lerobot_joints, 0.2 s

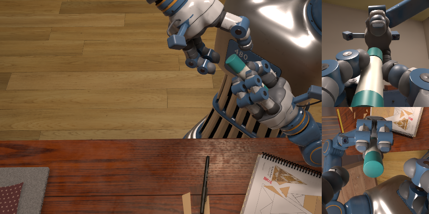R joints -24 42 -13 81 40 76 66, 469 80 1077, -31 70 -64, 27 -59 -76, 58, tips 0 -41 116, 15 40 118, -15 40 117. L joints 76 89 65 114 45 54 -64, 450 133 1034, 32 -69 64, -91 -42 0, 10, tips 0 18 115, 16 -15 117, -16 -15 117. Torso joints 147. Camera 868 327 1501, -43 -44 -79, -72 70 0
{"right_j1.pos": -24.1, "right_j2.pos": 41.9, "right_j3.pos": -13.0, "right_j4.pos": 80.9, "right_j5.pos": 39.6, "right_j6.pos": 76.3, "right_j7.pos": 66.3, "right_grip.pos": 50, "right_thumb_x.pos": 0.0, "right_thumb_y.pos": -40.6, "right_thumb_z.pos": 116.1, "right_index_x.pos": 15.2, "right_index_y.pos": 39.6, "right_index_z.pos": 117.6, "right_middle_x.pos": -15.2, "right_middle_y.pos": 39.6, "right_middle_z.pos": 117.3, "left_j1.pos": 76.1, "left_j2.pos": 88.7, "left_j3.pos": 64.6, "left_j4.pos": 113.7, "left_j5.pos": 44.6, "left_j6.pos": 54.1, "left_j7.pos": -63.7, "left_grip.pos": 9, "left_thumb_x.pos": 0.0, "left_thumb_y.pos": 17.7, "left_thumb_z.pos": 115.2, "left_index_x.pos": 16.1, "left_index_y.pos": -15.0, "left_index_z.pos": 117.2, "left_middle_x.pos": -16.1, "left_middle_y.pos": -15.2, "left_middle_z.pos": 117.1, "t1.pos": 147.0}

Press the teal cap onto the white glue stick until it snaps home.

{"right_j1.pos": -24.0, "right_j2.pos": 42.1, "right_j3.pos": -13.0, "right_j4.pos": 80.7, "right_j5.pos": 39.7, "right_j6.pos": 76.4, "right_j7.pos": 66.3, "right_grip.pos": 51, "right_thumb_x.pos": 0.0, "right_thumb_y.pos": -40.9, "right_thumb_z.pos": 116.1, "right_index_x.pos": 15.1, "right_index_y.pos": 39.9, "right_index_z.pos": 117.6, "right_middle_x.pos": -15.2, "right_middle_y.pos": 39.3, "right_middle_z.pos": 117.3, "left_j1.pos": 76.1, "left_j2.pos": 88.8, "left_j3.pos": 64.6, "left_j4.pos": 113.6, "left_j5.pos": 44.6, "left_j6.pos": 54.1, "left_j7.pos": -63.7, "left_grip.pos": 0, "left_thumb_x.pos": 0.0, "left_thumb_y.pos": 13.9, "left_thumb_z.pos": 114.3, "left_index_x.pos": 12.1, "left_index_y.pos": -12.1, "left_index_z.pos": 115.9, "left_middle_x.pos": -12.1, "left_middle_y.pos": -12.1, "left_middle_z.pos": 115.5, "t1.pos": 147.1}
